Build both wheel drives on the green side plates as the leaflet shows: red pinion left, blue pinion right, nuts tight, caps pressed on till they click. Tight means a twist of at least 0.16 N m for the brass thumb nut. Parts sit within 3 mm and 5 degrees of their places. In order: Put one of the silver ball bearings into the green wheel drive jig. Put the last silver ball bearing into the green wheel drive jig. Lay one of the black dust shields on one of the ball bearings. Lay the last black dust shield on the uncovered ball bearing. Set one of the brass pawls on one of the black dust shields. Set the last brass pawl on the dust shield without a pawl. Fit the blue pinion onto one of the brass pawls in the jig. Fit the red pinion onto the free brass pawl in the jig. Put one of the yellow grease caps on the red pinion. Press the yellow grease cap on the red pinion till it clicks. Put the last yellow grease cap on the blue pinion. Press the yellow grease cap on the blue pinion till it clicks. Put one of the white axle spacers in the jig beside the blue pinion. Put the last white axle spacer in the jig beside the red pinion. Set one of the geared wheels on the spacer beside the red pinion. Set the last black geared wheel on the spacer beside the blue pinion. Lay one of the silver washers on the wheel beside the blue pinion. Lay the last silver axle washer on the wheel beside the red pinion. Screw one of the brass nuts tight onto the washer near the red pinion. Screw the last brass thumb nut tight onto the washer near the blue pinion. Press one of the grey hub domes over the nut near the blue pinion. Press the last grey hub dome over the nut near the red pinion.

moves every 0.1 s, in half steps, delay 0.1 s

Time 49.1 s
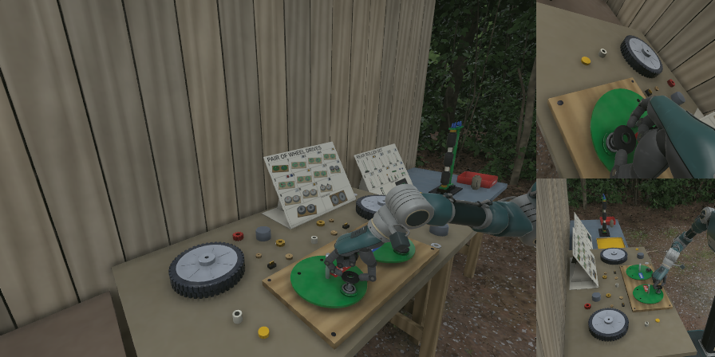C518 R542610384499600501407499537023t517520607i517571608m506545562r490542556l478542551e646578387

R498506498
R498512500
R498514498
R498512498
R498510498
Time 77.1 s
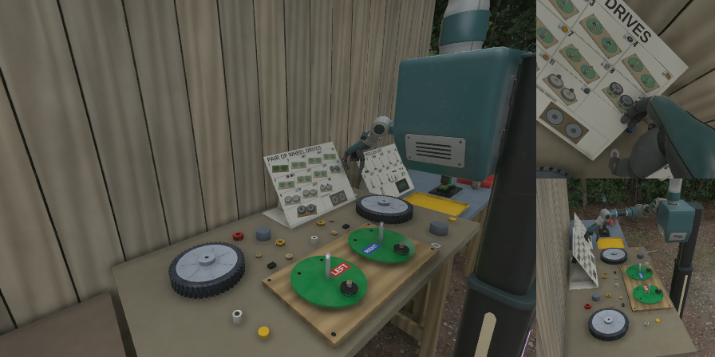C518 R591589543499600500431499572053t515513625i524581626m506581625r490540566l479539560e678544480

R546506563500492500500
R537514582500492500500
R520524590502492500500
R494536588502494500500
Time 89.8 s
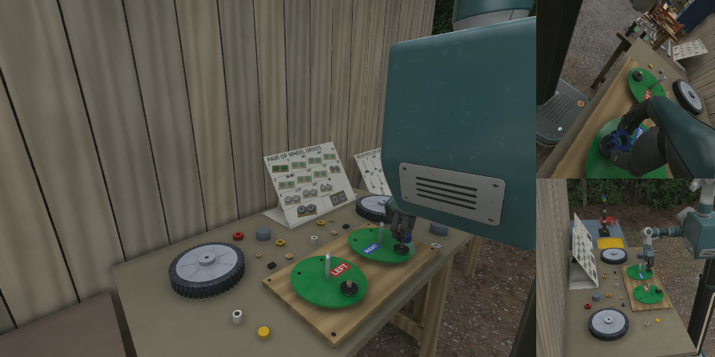C518 R591604421499600500421499438029t516523625i524566626m507567625r490543556l478541551e666560383

hold
hold
R494508499t500516496i499491497
R492514501
R492516501
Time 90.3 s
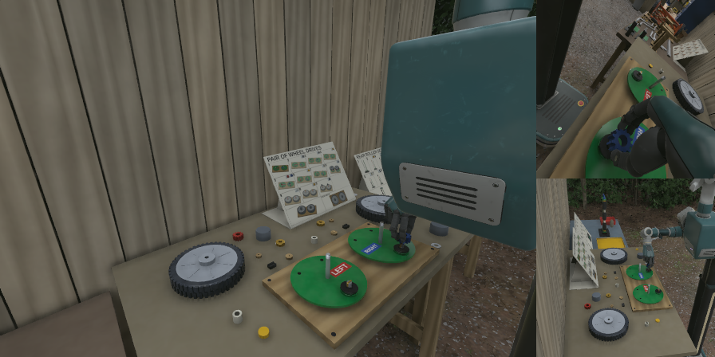C518 R591605421499600500421499438029t515523625i524566626m507567625r490543556l478541551e666560383

R496514499
R498514498
R500514498
R502516500
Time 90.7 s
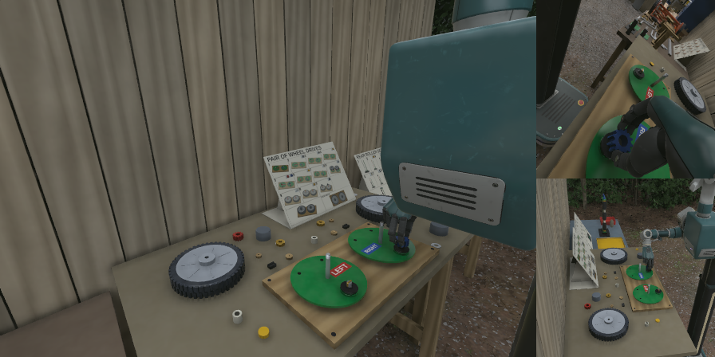C518 R590608422499600500421499438029t515523624i524566625m507567625r490543556l478541551e665561383

R502516500t503516496m499493497
R502512500
hold
hold
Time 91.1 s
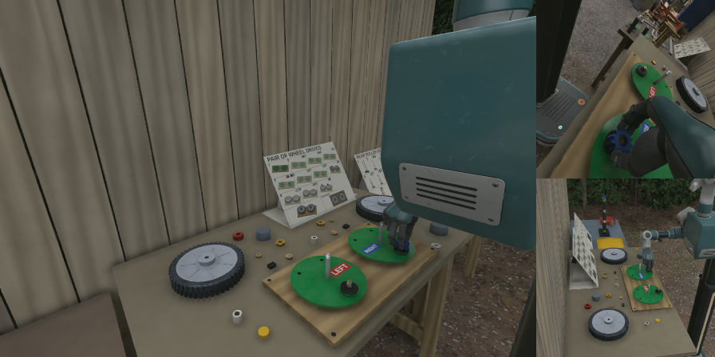C518 R591611422499600500421499438028t516523624i524566625m506567625r490543556l478541551e665561382

hold
hold
R498502498t501509498i499495499m500497499
R498504498t500501500i500499500m500499500
Rt500499500i500501500m500501500
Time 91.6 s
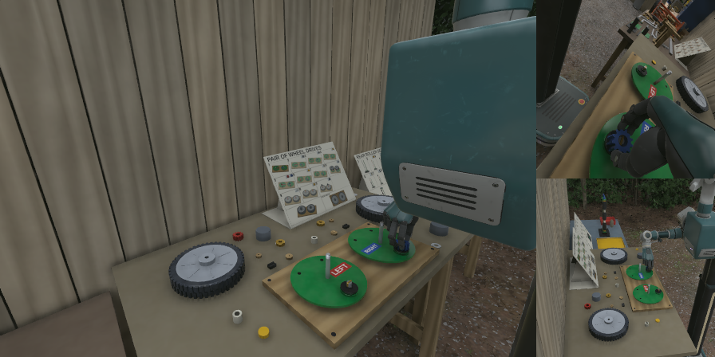C518 R591611422499600500421499438029t516522624i524566625m506567625r490543556l478541551e665561382

Rt500499500i500502500m500502500
Rt500499500i500502500m500502500
R498498500t500498500i500503500m500503500
R496480499500504500500t500493500i500509500m500508500r500499502l500499502
R492460501502508500500t500491500i500512500m500511500r500498506l501498505
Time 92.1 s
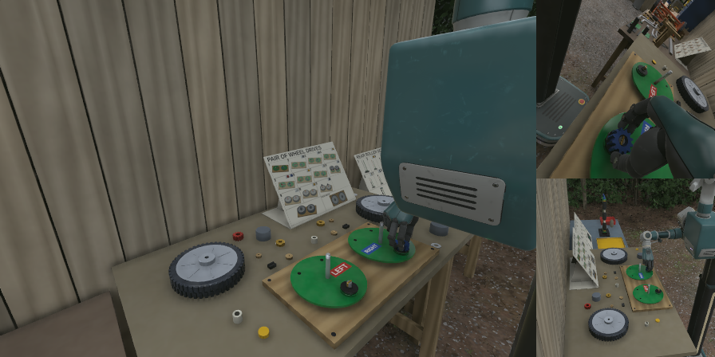C518 R591611422499600500421499438035t515520625i524569625m506570625r490543556l478541551e665562382

R475438507502512498500t500494500r500499505l500499504
R452428514500516498500r500499503
R422434526500516500500i499502500r500498504l500500502
R403450533500516500500
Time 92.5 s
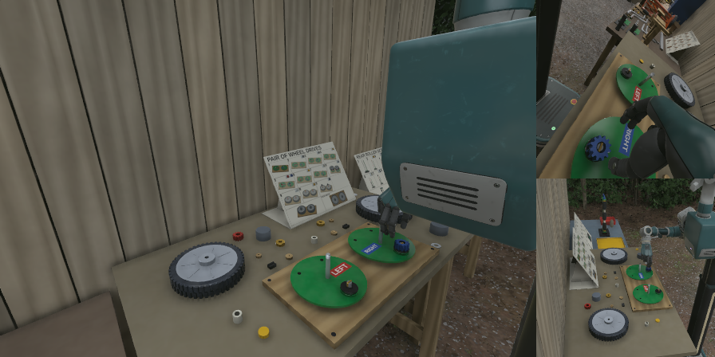C518 R585599424500600501416500446053t515513625i524580626m506580625r490541561l478540555e664561386

R392468538500518500500
R390480537500518500500r500500502l501500502
R388490535500518502500e416540571
R386496535500516502500r500501501e405544560
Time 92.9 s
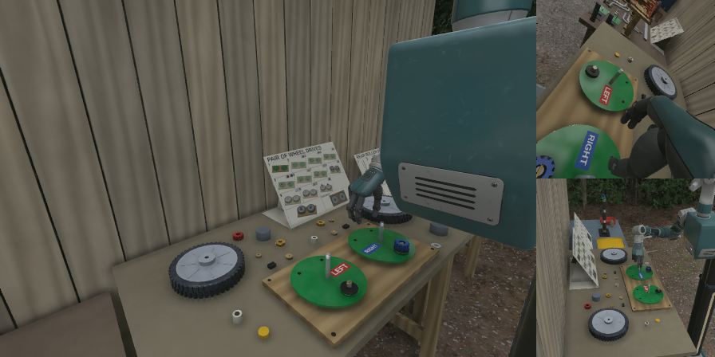C518 R561592432500600501410501457053t515513625i523581626m506581625r490539565l479540558e650567408

R384502535500516502500r500501501l500500501e398542551
R386504537500518502500e397534542
R388508535500518502500e396532534
R388512535502518502500
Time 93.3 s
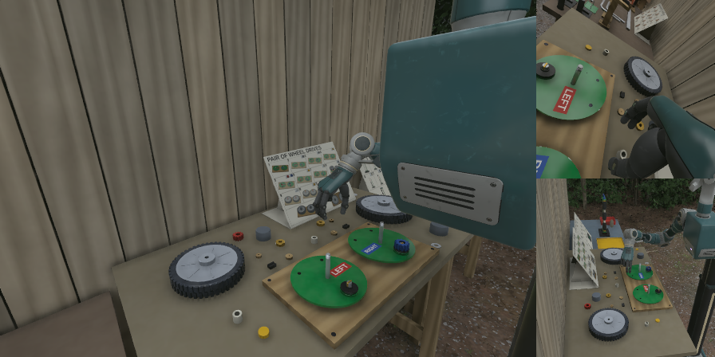C518 R538593440500600500405500468053t515513625i523581626m506581625r490540566l478540559e628574417

R388516535502516500500
R388518535502516500500
R388520535502516502500
R390522535502518502500
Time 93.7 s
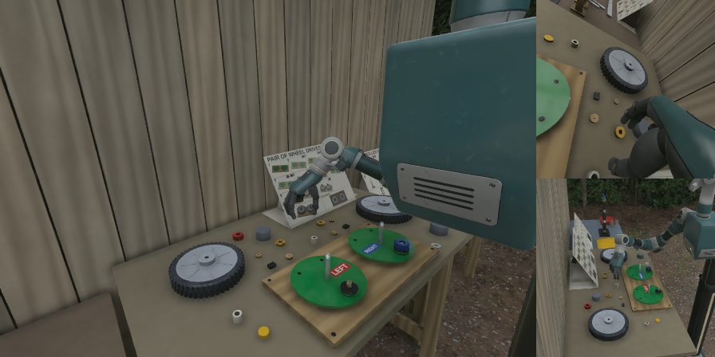C518 R516596448500600500402500479053t515513625i523581626m506581625r490540566l478540559e608577422

R390524535502518502500
R392526534502518500500
R392530534502516500500
R392532534502516500500
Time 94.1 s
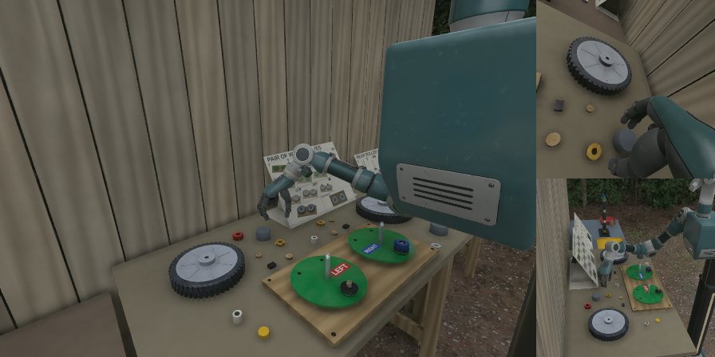C518 R494601455500600500400500491053t515513625i523581626m506581625r490540566l478540559e588575424

R392536534500516502500
R393538532500518502500e408462510
R399542531502518500500
R409544530502518500500
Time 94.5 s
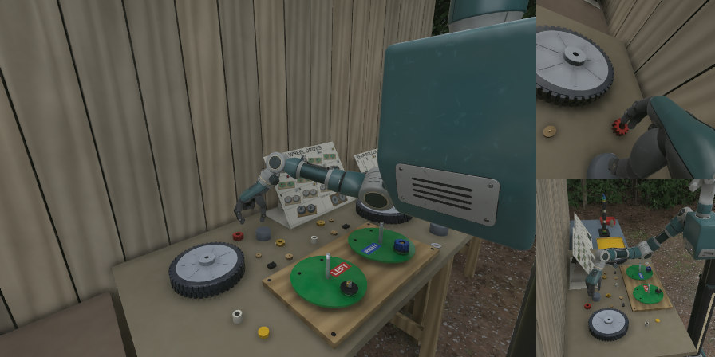C518 R473607462500600500400500503053t515513625i523581626m506581625r490540566l478540559e569568426

R433544519502514502500
R458536510502512502500
R484524502
hold
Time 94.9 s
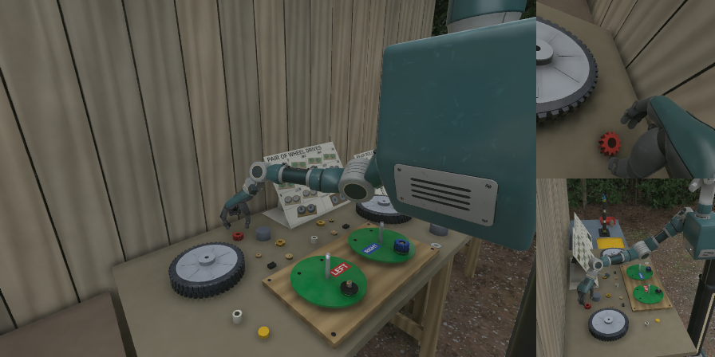C518 R462614466500600500401500511053t515513625i523581626m506581625r490540566l478540559e559563424

hold
hold
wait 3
R501500496
hold
